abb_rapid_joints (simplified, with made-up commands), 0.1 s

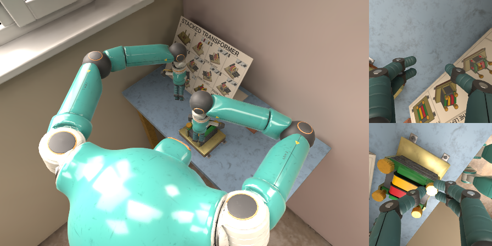R joints 76 37 -63 121 -105 99 91, 339 -32 114, 9 3 -100, -99 -9 -9, 13, tips 0 -16 146, 12 13 146, -12 15 146. L joints 90 42 -84 74 -86 78 60, 541 135 76, -1 0 -100, 98 18 -1, 49, tips 0 34 146, 12 -32 147, -12 -32 147. Torso joints 485. Base. Camera -95 -183 916, 48 24 -84, 37 -93 -6
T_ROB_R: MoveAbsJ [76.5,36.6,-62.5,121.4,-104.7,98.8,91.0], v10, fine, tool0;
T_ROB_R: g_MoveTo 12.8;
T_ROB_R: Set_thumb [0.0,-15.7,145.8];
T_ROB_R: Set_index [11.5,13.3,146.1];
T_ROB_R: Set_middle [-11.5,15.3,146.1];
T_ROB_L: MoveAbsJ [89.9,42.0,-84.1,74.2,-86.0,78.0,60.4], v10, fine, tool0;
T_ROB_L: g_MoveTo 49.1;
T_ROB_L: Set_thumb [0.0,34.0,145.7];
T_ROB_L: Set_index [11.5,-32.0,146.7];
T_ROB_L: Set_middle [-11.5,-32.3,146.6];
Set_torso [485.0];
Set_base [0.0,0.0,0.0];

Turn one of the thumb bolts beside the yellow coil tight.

T_ROB_R: MoveAbsJ [76.9,36.9,-62.7,122.1,-104.7,98.3,120.3], v30, fine, tool0;
T_ROB_R: g_MoveTo 0.0;
T_ROB_R: Set_thumb [0.0,-0.4,139.3];
T_ROB_R: Set_index [11.5,2.7,141.9];
T_ROB_R: Set_middle [-11.5,4.7,142.8];
T_ROB_L: MoveAbsJ [90.0,42.1,-84.1,74.4,-86.0,78.0,60.5], v10, fine, tool0;
T_ROB_L: Set_thumb [0.0,33.9,145.6];
T_ROB_L: Set_index [11.5,-32.0,146.3];
T_ROB_L: Set_middle [-11.5,-33.1,146.5];
Set_base [0.1,0.1,0.0];
